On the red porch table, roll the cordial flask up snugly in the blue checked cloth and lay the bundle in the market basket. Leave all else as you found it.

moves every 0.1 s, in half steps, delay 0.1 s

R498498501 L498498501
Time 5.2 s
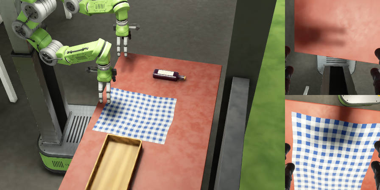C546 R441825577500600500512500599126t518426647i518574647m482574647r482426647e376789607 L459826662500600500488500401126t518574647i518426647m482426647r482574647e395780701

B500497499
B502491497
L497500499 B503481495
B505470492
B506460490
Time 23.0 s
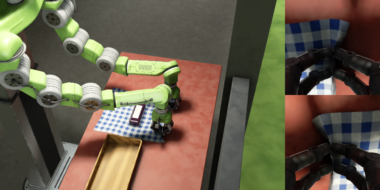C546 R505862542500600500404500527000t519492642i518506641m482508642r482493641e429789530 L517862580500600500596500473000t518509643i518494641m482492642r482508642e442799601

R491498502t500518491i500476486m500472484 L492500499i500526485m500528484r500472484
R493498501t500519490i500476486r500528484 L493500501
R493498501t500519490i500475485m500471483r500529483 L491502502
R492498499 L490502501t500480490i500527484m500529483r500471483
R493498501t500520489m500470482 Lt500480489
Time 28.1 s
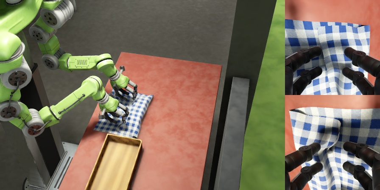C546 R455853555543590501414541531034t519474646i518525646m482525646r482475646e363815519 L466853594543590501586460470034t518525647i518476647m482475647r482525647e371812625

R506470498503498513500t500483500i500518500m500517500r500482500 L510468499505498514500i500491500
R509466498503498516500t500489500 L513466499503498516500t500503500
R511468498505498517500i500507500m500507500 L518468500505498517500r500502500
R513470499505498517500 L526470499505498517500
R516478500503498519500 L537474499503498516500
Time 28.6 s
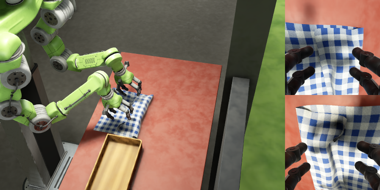C546 R457845555531595505409528530077t519453646i518546647m482546647r482454647e370812523 L470845594530595506592473470060t518538647i518462647m482463647r482537647e382811619

R518484503500498518500 L547478501502498514500
R522490504502498520500 L555480502500498516500
R522494504502498520500 L559482504500498516500
R524494503502498520500 L562484504502498514500
R524494506502498520500 L562484504502498514500
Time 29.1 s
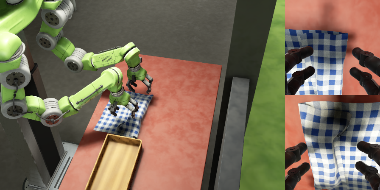C546 R462842556514599507405511529077t519453646i518547647m482546647r482453646e384807527 L483841595515599507595487472060t518538647i518462647m482463647r482538647e402807612

R524492506502498520500 L559484504501498513500
R521494505500498518500 L557484510501498513500
R519498507500498516500 L551486527499500511500
R518502511500498516500 L544486544497500508500
R513506515499500514500 L534486566496500504500
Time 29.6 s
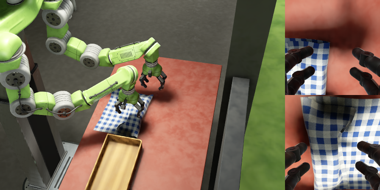C546 R467842557498600508404496527077t519453646i518547647m482546647r482453646e397800530 L497837597504600508596498473060t518538647i518462647m482463647r482538647e422798608

R510506520499500511500 L529486584497500503500
R509510522499500508500 L524486596496500501500
R509510522498500507500 L523488598
R509510522498500507500 L523488598497500500500
R509510522499500508500 L523488598497500500500
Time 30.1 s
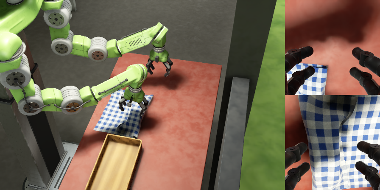C546 R471844563487599507405485527077t519453646i518547647m482546647r482453646e406796534 L505834621501600504596500473060t518538647i518462647m482463647r482538647e430794616

R507514517499498508500 L520488598497500500500
R506518516498500507500 L515490599497500500500
R502526511498500504500 L507490601497500500500
R501532507500500503500 L495492603
R497540503 L488496604
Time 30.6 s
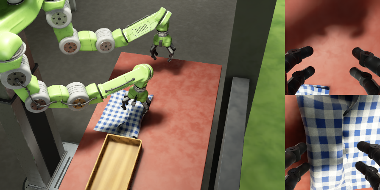C546 R473849567480598506406480527077t519453646i518547647m482546647r482453646e412794538 L510832644500600500596500473060t518538647i518462647m482463647r482538647e437789626

R497540500 L484496597
R496528498 L488496562
R499508499 L493498522
hold
Rt500504500i500497500m500497500r500503500
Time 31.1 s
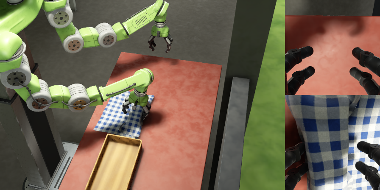C546 R473857568480598506406479527077t519453646i518547647m482546647r482453646e413797538 L508832663500600500596500473060t518538647i518462647m482463647r482538647e438787635

Rt500509500i500492500m500492500r500509500
Rt500512500i500488500m500488500r500512500
Rt500512500i500488500m500488500r500512500 L497498500
Rt500506499i500491499m500491499r500509499
Rt500517496i500475494m500475494r500526494
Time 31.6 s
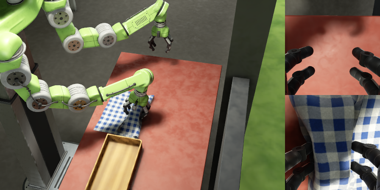C546 R473856568480598506406479527056t519464647i518536647m482536647r482463647e413797538 L508832663500600500596500473060t518538647i518462647m482463647r482538647e438787634

Rt500528492i500461486m500461486r500540486
Rt500530490i500457483m500458483r500543484
Rt500531490r500543484
Ri500458484
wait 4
L499498499
hold
hold
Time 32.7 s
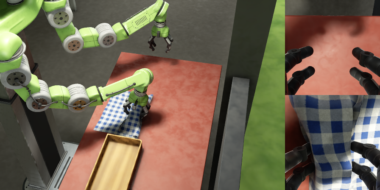C546 R473856568481598506406480527053t519465646i518534646m482534646r482464646e412797538 L508832663500600500596500473060t518538647i518462647m482463647r482538647e438787634

hold
R490496501495500486500t500527492i500463488m500464487r500538488
R484492503491500468500t500524494i500467490m500468490r500534490
R479490503490500461500t500521495i500470492m500471492r500531492
R479490503490500461500t500520496i500473493m500473493r500529493 L496496498
R481492503488500460500t500518496i500474494m500474494r500527494
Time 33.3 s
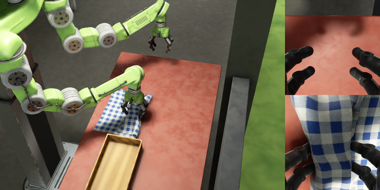C546 R472856568494600502404494527052t519466646i518534646m482534646r482464646e402803537 L508832663500600500596500473060t518538647i518462647m482463647r482538647e438787634

R481492503488500460500i500475494m500475494
R481494503488500460500t500517496i500476494m500476494r500526494
R480496504488500460500m500477494r500525494
R480498504488500460500t500516496i500477494
R480500504488500460500i500477495
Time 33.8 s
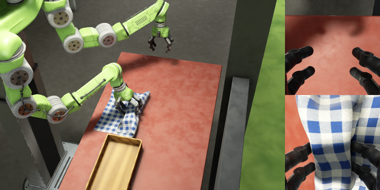C546 R468854569533594490410534526052t518466647i518534646m482534646r482464646e384811533 L508832663500600500596500473060t518538647i518462647m482463647r482538647e438787634

R480502504490500458500m500478495r500524495
R480504504490498458500
R479506503488498460500
R481508503489500464500t500515497i500478495
R484504503t500511498i500484497m500484497r500518497
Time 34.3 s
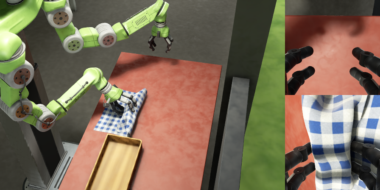C546 R464854570561577483426564521052t518466646i518534646m482534646r482464646e371816526 L508832663500600500596500473060t518538647i518462647m482463647r482538647e438787634

R486502502500500497500t500502499i500495499m500495499r500507499
R486500502t500497500i500503500m500503500r500499500
R483502502501500504500t500496500i500504500m500504500r500498500
R480500502m500505500
R479500503m500503500
